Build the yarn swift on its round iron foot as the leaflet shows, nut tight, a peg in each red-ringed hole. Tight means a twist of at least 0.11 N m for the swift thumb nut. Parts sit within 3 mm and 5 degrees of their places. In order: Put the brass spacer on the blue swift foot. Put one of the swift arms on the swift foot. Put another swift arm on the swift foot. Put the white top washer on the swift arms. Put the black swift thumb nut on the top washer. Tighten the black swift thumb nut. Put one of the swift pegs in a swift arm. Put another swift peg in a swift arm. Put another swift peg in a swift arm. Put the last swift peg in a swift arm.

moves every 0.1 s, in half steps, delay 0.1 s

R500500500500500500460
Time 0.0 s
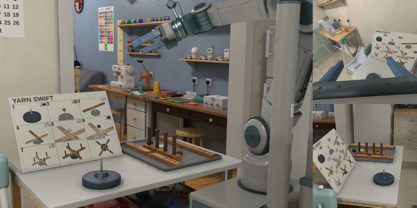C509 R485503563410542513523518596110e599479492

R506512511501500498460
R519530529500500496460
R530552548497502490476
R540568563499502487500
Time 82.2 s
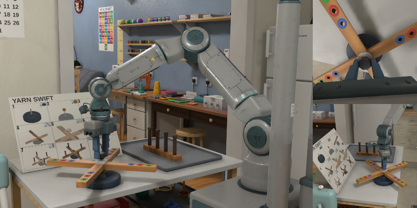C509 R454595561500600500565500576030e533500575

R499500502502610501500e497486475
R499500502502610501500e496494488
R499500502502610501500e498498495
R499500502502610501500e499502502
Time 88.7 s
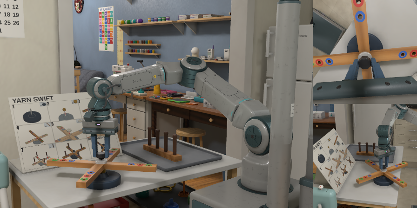C509 R454595561501600500404501528030e533524597

R498500499502610501500
R498500499501610503500e501472481
R497500501502610501500
R497500501502610501500
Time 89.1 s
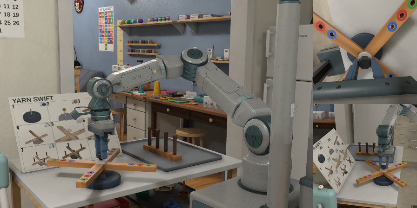C509 R454595561501600500453501589030e533517593

R497500501502610501500
R497500501504608501500
R497500501504608501500
R497500501504610501500
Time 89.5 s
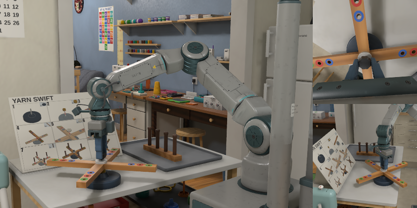C509 R454595561502600499530500595030e533511587

R497500501502610501500
R497500501502610501500
R499500502502610501500e497476469
R499500504503610499500
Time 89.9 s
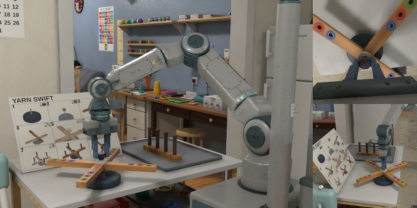C509 R454595561501600499589500545030e533504580

R499500504503610499500
R499500502503610499500
R501500503502610501500
R501500503502610501500
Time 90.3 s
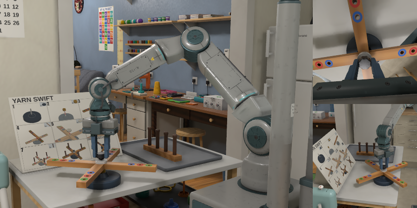C509 R454595561501600499594499467030e533499573

R501500503503610499500
R501500503503602499500
R501500503502566501500
R501500503500526500500
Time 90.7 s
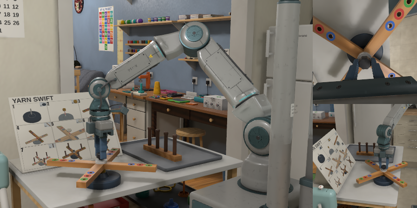C509 R453595561500600500544500410030e532496566

hold
hold
R500500500500500500500
hold
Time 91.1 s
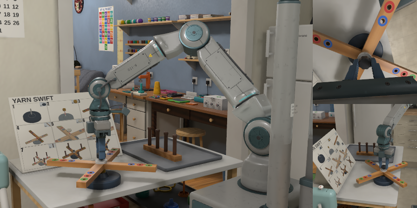C509 R453595561500600499533499406030e532495565

hold
hold
R500500500500500500512
hold
hold
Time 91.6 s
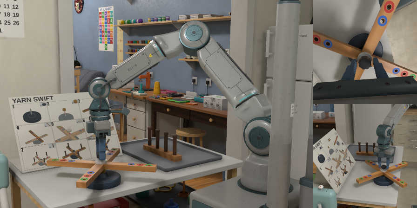C509 R453595561500600499532499405042e531495565

hold
R502500501500496500500
R502500501500462500500
R502500501500422500500
R501500503500398500500
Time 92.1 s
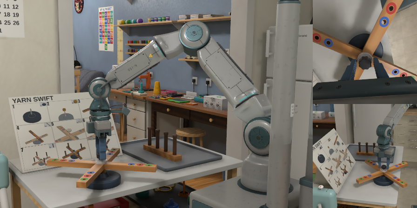C509 R454595561500600499542500409042e532495565

R501500503500392500500
R500500500500392500500
R500498500500392500500
R500500500500392500500
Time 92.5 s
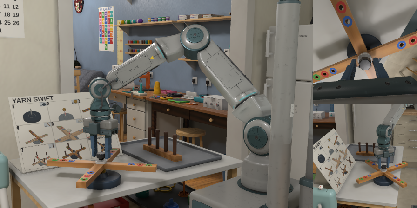C509 R454595561500600500593500463042e533499572

R500500500500392500500
R500500500498392499500
R500500500498392499500e502530539
R500500500500392500500
